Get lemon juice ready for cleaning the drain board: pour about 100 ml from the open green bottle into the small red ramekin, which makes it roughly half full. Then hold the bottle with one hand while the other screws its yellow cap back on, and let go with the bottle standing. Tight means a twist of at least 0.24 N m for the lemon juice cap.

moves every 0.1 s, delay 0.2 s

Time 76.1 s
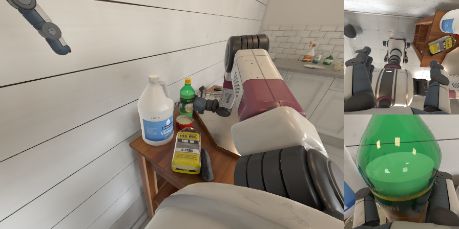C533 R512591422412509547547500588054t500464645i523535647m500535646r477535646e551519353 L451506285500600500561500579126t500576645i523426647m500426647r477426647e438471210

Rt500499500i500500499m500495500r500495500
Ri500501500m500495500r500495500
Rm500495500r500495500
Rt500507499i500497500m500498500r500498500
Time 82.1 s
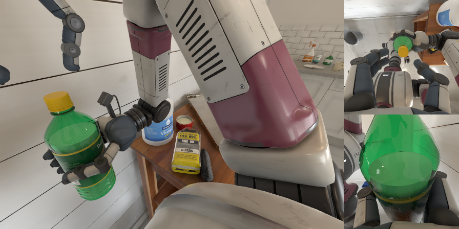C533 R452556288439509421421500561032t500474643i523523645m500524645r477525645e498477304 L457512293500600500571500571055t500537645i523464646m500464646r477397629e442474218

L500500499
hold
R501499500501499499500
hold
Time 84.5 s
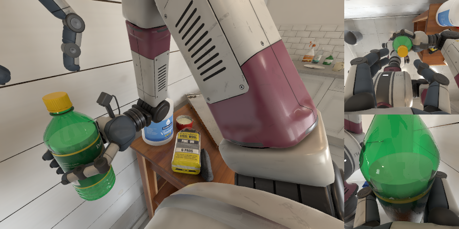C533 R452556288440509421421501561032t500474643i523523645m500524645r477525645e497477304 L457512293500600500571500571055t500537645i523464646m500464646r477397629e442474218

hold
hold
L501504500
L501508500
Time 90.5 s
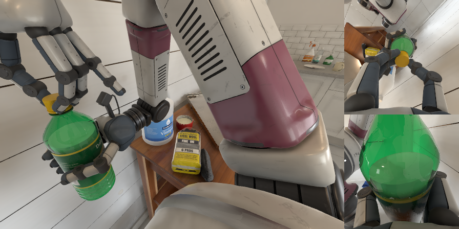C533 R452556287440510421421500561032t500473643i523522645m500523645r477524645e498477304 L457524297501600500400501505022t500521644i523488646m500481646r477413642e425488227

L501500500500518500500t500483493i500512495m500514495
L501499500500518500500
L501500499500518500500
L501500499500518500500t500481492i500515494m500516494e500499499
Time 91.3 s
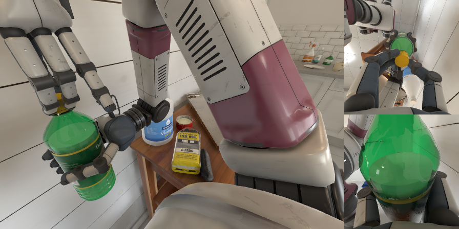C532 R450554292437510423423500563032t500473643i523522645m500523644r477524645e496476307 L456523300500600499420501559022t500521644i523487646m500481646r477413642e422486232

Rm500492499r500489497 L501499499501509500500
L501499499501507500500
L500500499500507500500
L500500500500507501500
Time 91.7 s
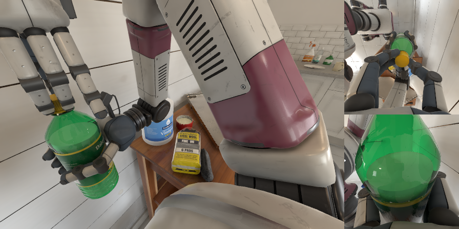C533 R452556287439510421421500561028t500474643i523521644m500520644r477520643e498477304 L458524296501600500429500571022t500521644i523487646m500481646r477413642e425488227

L500500500500507501500e503497499
L501499499500507500500
L501499499500507500500
L500499499500507500500e502498499
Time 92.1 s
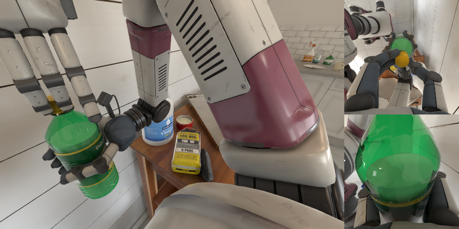C533 R452556288439510422421500562027t500475643i523521644m500520644r477519643e498477304 L458525296500600500435500576022t500521644i523487646m500481646r477413642e426488227

L500500500500499500500e500500500
Ri500495499r500491498
hold
hold
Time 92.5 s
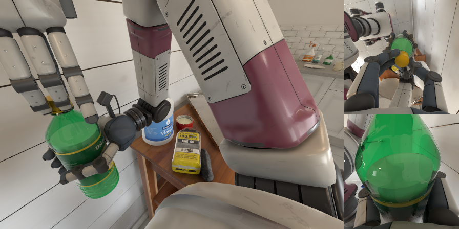C533 R452556287439510422421500562027t500475643i523521644m500519644r477519643e498477303 L458524296501600499437501577022t500521644i523487646m500481646r477413642e426487226

hold
hold
hold
hold
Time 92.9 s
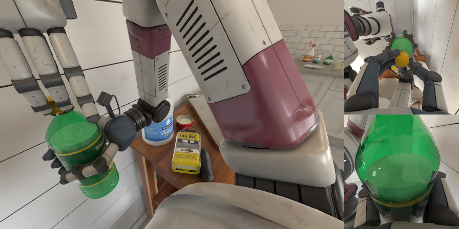C533 R452556288439510421421500561027t500475643i523521644m500519644r477519643e498477304 L458525296501600499437501577022t500521644i523487646m500481646r477413642e426488226

L500499499500504500500
L501499499500506500500
L501500499500507500500
L500500500500508500500
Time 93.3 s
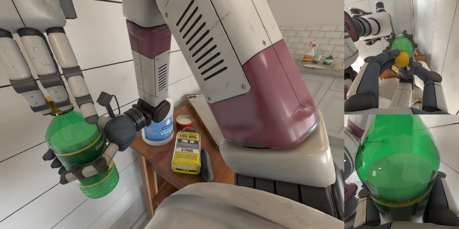C533 R452556288439510421421500561027t500475643i523520644m500519644r477519643e498477304 L458525296501600499439501579022t500521644i523487646m500481646r477413642e426488227

L500499500500508500500
L501499499500508500500
L500500500500498500500
L500500500
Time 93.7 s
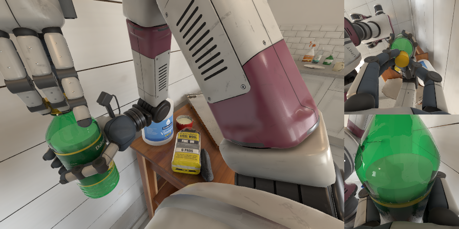C533 R452556288439510422421500562026t500476643i523520644m500519644r477519643e498477304 L458525296501600499447501585022t500521644i523487646m500481646r477413642e425488227

hold
hold
hold
hold
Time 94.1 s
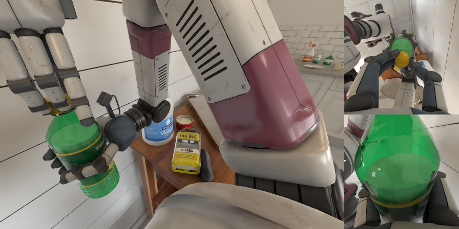C533 R452556288439510421421500561026t500476643i523520644m500519644r477518643e498477304 L458525296501600499443501582022t500521644i523487646m500481646r477413642e425488227

Lt500488495i500510496m500510496r500499499
Rt500517494r500493498 Lt500499500i500501500m500501500r500499500
Lt500501500i500499500m500499500
Lt500502500i500498500m500497500r500499499
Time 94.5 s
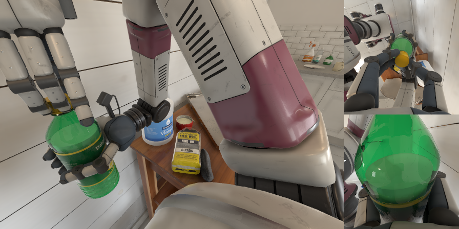C533 R452556288439510421421500561026t500476643i523520644m500519644r477518643e498477304 L458525296501600499443501582023t500521644i523487646m500481646r477414642e425488227

Lt500503500i500497500m500496500
Lt500508500i500488500m500492500r500495497
Lt500508500i500488500m500494500r500490493
R500498500501501499500 Lt500504500r500489492
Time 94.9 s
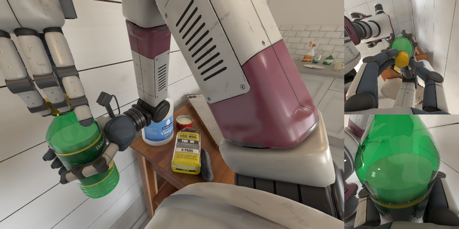C533 R452556287439510421421500561025t500476643i523520644m500519644r477519643e498477304 L458525296501600499444501583032t500525645i523482647m500476647r477412641e426488227

Lm500499500r500494496
Lr500496497
L500497499t500508500i500491500m500492500r500496496
L500492500t500516500i500483500m500483500r500494495
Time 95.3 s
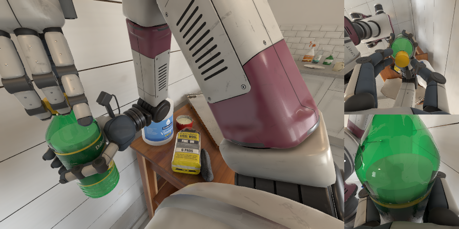C533 R452556288439510422421500562025t500476643i523520644m500519644r477519643e498477303 L458525296501600499444501583040t500530645i523473647m500472647r477404635e425488227

L500484500t500518500i500482500m500481500r500496496e512490497
L501474499t500514500m500487500e518487497
L501467499r500497497e520489500
L501466500e523489501
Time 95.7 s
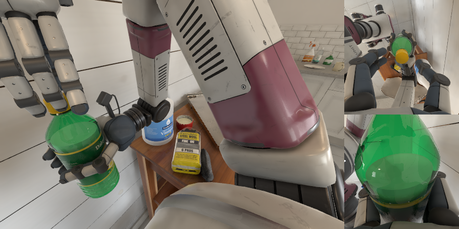C533 R452556288439510422421500562025t500476643i523520644m500519644r477519643e498477303 L458518296501600499444501583073t500545645i523455647m500455647r477399631e430485226

L500471500r500499499e523490500
L501479499i500499500
L500488499
R500499500t500517494i500495499r500494499
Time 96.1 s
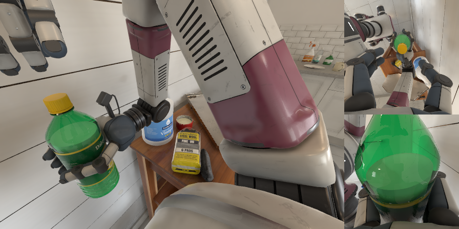C533 R452556288439510422421500562025t500476643i523520644m500519644r477519643e498477303 L458506296501600499444501583078t500549645i523453647m500453647r477398629e438481227

hold
hold
hold
hold
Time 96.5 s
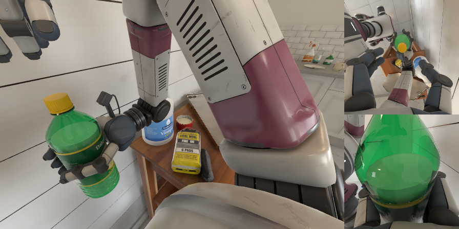C533 R452556287439510422421500562025t500476643i523520644m500519644r477519644e498477303 L458505296501600499444501583078t500549645i523453647m500453647r477398629e439481227

hold
hold
hold
hold
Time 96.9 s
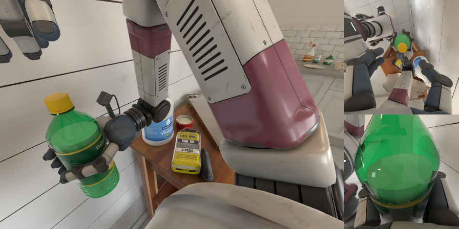C533 R452556288439510422421500562025t500476643i523520644m500519644r477519644e498477303 L458505296501600499444501583078t500549645i523453647m500453647r477398629e439481227

hold
hold
hold
hold
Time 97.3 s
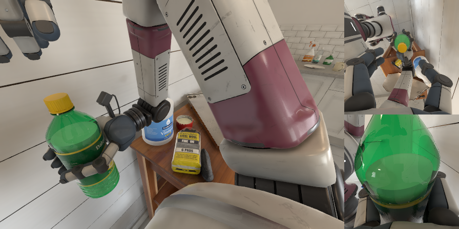C533 R452556288439510422421500562025t500476643i523520644m500519644r477519644e498477303 L458505296501600499444501583078t500549645i523453647m500453647r477398629e439481227

hold
hold
hold
hold
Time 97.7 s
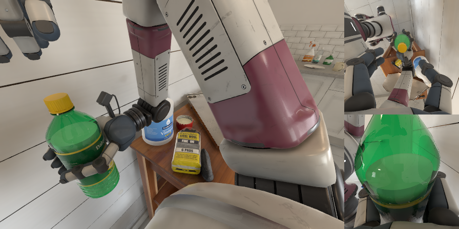C533 R452556288439510422421500562025t500476643i523520644m500519644r477519644e498477303 L458505296501600499444501583078t500549645i523453647m500453647r477398629e439481227

hold
hold
hold
hold
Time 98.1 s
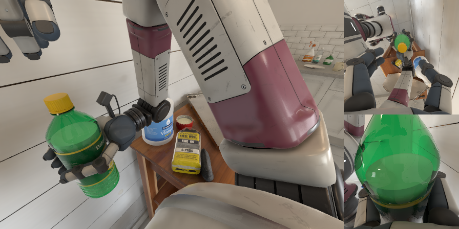C533 R452556288439510422421500562025t500476643i523520644m500519644r477519644e498477303 L458505296501600499444501583078t500549645i523453647m500453647r477398629e439481227

hold
hold
hold
hold
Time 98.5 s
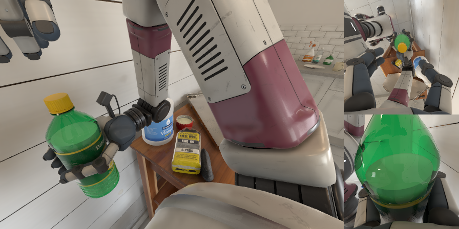C533 R452556288439510422421500562025t500476643i523520644m500519644r477519644e498477303 L458505296501600499444501583078t500549645i523453647m500453647r477398629e439481227

hold
hold
hold
hold
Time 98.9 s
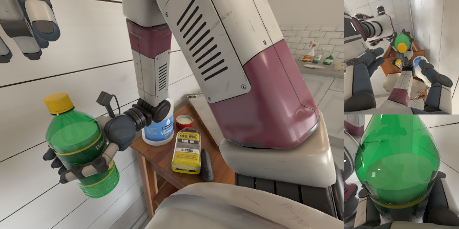C533 R452556288439510422421500562025t500476643i523520644m500519644r477519644e498477303 L458505296501600499444501583078t500549645i523453647m500453647r477398629e439481227

hold
hold
hold
hold
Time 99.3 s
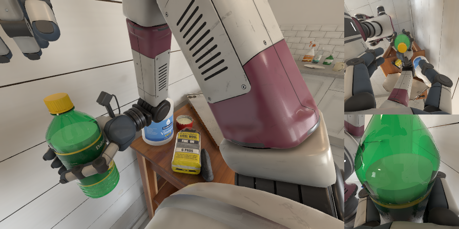C533 R452556288439510422421500562025t500476643i523520644m500519644r477519644e498477303 L458505296501600499444501583078t500549645i523453647m500453647r477398629e439481227

hold
hold
hold
hold
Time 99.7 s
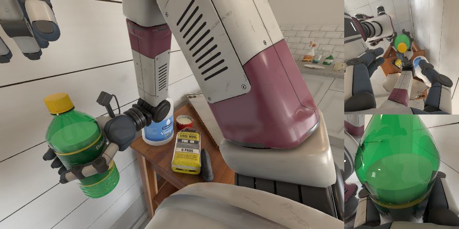C533 R452556288439510422421500562025t500476643i523520644m500519644r477519644e498477303 L458505296501600499444501583078t500549645i523453647m500453647r477398629e439481227

hold
hold
hold
hold
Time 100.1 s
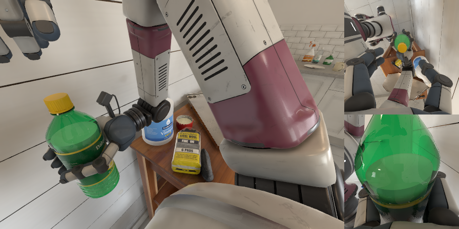C533 R452556288439510422421500562025t500476643i523520644m500519644r477519644e498477303 L458505296501600499444501583078t500549645i523453647m500453647r477398629e439481227

hold
hold
hold
hold
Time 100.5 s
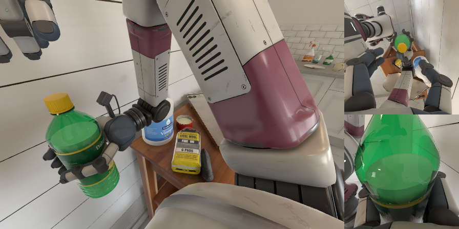C533 R452556288439510422421500562025t500476643i523520644m500519644r477519644e498477303 L458505296501600499444501583078t500549645i523453647m500453647r477398629e439481227

hold
hold
hold
hold
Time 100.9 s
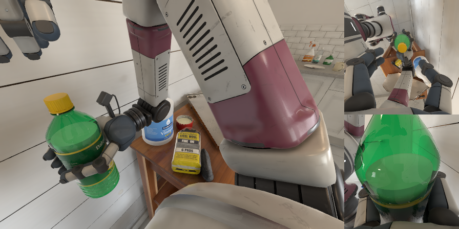C533 R452556288439510422421500562025t500476643i523520644m500519644r477519644e498477303 L458505296501600499444501583078t500549645i523453647m500453647r477398629e439481227

hold
hold
Rt500518493r500494499
hold
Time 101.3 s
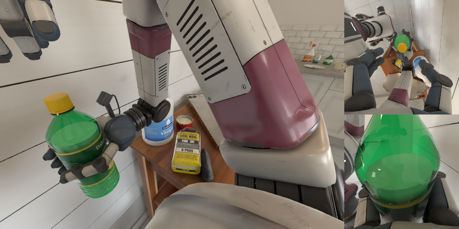C533 R452556288439510422421500562025t500476643i523520644m500519644r477519644e498477303 L458505296501600499444501583078t500549645i523453647m500453647r477398629e439481227

hold
hold
hold
hold
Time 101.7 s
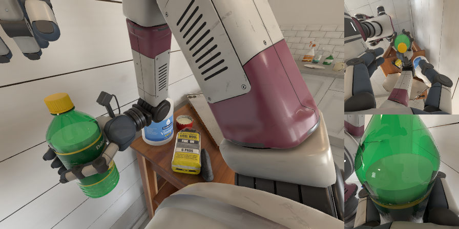C533 R452556288439510422421500562025t500477643i523520644m500519644r477519644e498477303 L458505296501600499444501583078t500549645i523453647m500453647r477398629e439481227

hold
R501499500
R504499504501501500500
R509499509501503500500
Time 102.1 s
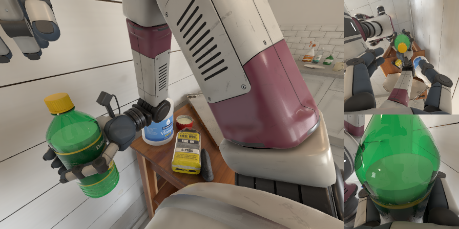C533 R452556288439510422421500562025t500477643i523520644m500519644r477519644e498477304 L458505296501600499444501583078t500549645i523453647m500453647r477398629e439481227

R518500517501506499500
R527501525501509499500
R535502533501511500500
R540503538501512500500
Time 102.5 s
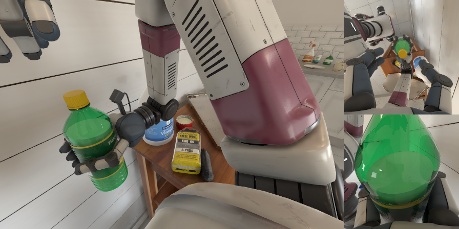C533 R459556295432510427427500568025t500477643i523520644m500519644r477519644e503477308 L458505296501600499444501583078t500549645i523453647m500453647r477398629e439481227

R542503541501513499500
R543503541501514499500
R543503541501514499500
R543503541501514500500
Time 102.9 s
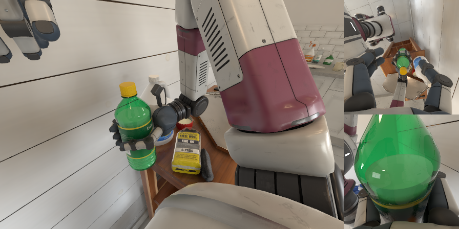C533 R473558310421510440439500580025t500477643i523520644m500519644r477519644e512477317 L458505296501600499444501583078t500549645i523453647m500453647r477398629e439481227

R543503542501514500500
R543503542501514499500
R542503543501514499500
R540504544501514499500
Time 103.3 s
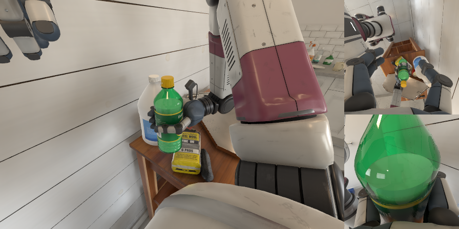C533 R494560331409509460460499592025t500477643i523520644m500519644r477519644e528481328 L458505296501600499444501583078t500549645i523453647m500453647r477398629e439481227

R536504546501515499500
R532505549501515499500
R527505552500515500500e522515514
R522505555500516500500e520515512
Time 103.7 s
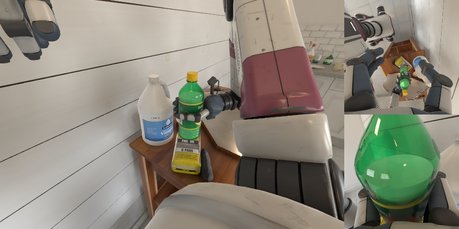C533 R508562348403509478477499597025t500477643i523520644m500519644r477519644e536486333 L458505296501600499444501583078t500549645i523453647m500453647r477398629e439481227

R515505557501517499500e515514510
R509506558501517499500
R502505558501516499500
R498506558501516499500
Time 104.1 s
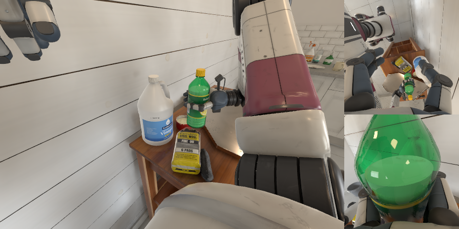C533 R516565372400508500499499600025t500477643i523520644m500519644r477519644e545492339 L458505296501600499444501583078t500549645i523453647m500453647r477398629e439481227

R494506559501516499500
R491506559500516499500
R489505559500515499500
R489505559501515500500
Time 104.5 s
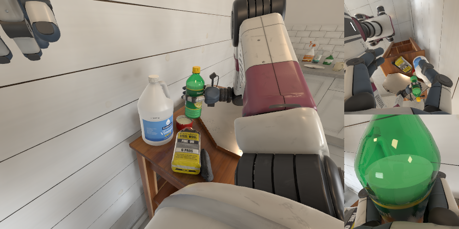C533 R515569397402508521521498598025t500477642i523520644m500519644r477519644e547499344 L458505296501600499444501583078t500549645i523453647m500453647r477398629e439481227

R489505558501515500500
R489506556500515499500e498518510
R491511547500513499500
R493518535500510499500
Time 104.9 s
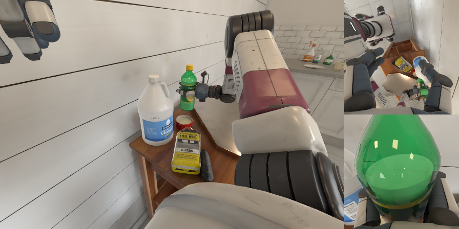C533 R510572422408507540540498592025t500477642i523520644m500519644r477519644e547507349 L458505296501600499444501583078t500549645i523453647m500453647r477398629e439481226

R496526520500507499500
R498529508
R498526502
R499519500
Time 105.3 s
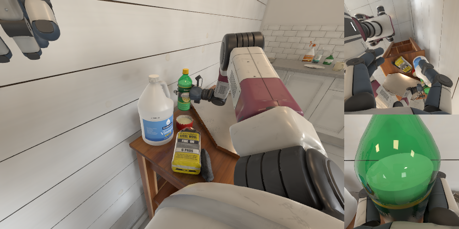C533 R509582435414507550550498587025t500477642i523520644m500519644r477519644e547518353 L458505296501600499444501583078t500549645i523453647m500453647r477398629e439481226

R499512499
R499507499
hold
hold
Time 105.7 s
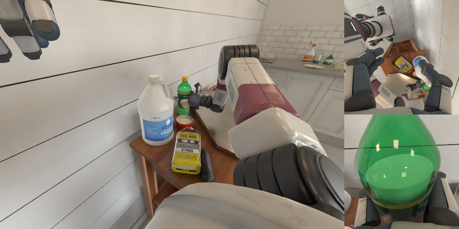C533 R508590435414506551551498586024t500477642i523520644m500519644r477519644e548525355 L458504296501600499444501583078t500549645i523453647m500453647r477398629e439481226

R500502500
hold
hold
R500499500501500499500
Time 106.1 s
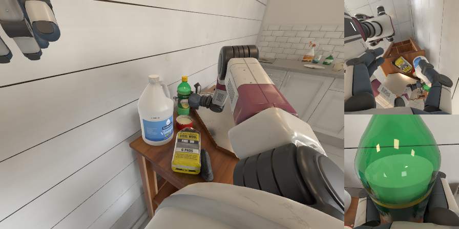C533 R508590435414507551551498586024t500477642i523520644m500519644r477519644e548525356 L458505296501600499444501583078t500549645i523453647m500453647r477398629e439481227

hold
hold
hold
R500499500501500499500
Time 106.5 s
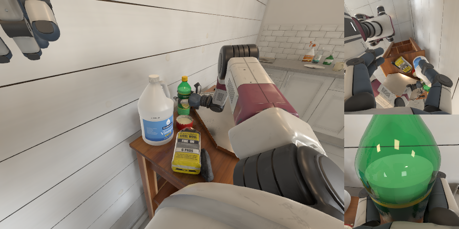C533 R508590435414507551551497586024t500477642i523520644m500519644r477519644e548525355 L458505296501600499444501583078t500549645i523453647m500453647r477398629e439481227

hold
hold
hold
Rt500516495m500493499
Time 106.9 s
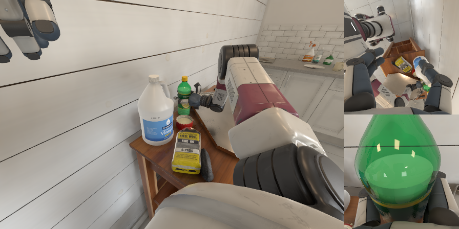C533 R508590435414507551550496586024t500477642i523520644m500519644r477519644e548525355 L458505296501600499444501583078t500549645i523453647m500453647r477398629e439481227

R500500499499500501500t500508498i500498500m500497500r500497500
Rt500499500i500501500m500501500r500501500
Rt500499500i500502500m500501500r500501500
R499500500t500499500i500502500m500502500r500502500
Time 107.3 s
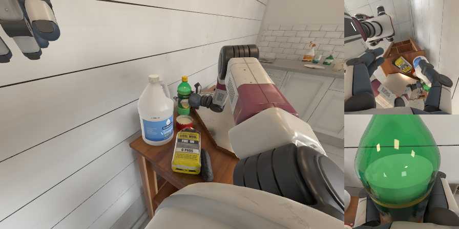C533 R508590435414507551550497586026t500476643i523521644m500520644r477520644e548525355 L458505296501600499444501583078t500549645i523453647m500453647r477398629e439481227

Rt500498500i500503500m500503500r500503500
Rt500492500i500509501m500511501r500511501
Rt500481501i500521502m500523501r500523501
Rt500474500i500528501m500529500r500525501
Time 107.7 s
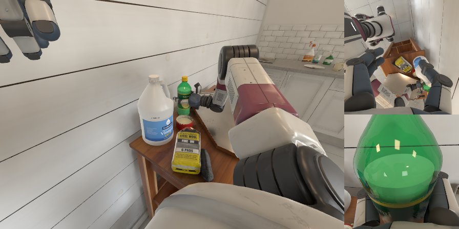C533 R508590435414507550550497586038t500470643i523526644m500526645r477525645e548525356 L458505296501600499444501583078t500549645i523453647m500453647r477398629e439481227

Rt500483501i500526500m500518501r500516501
Rt500493501i500519499m500506501
Ri500510499
Rt500500501i500505499m500499500r500502500
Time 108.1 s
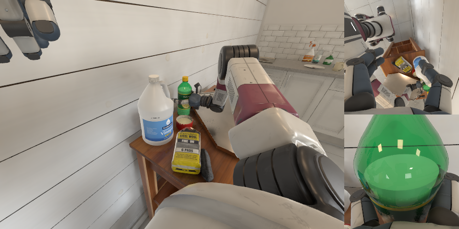C533 R508590435414507551550497586083t500450644i523554646m500550646r477547646e548525356 L458505296501600499444501583078t500549645i523453647m500453647r477398629e439481227

R501500499t500491500i500510499m500509500r500510500
R502502498498500500500t500481500i500517498m500516500r500518500
R504502497i500516498m500523498r500517500
R506500497t500487499i500505500m500513499
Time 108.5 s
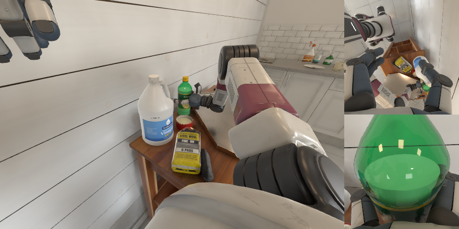C533 R509591434414507550550498586096t500443646i523569645m500557647r477557647e548525355 L458505296501600499444501583078t500549645i523453647m500453647r477398629e439481227

R508498496i500494502m500504500
R510495494i500491503
R516491491t500499500
R522487487500500501500m500499500
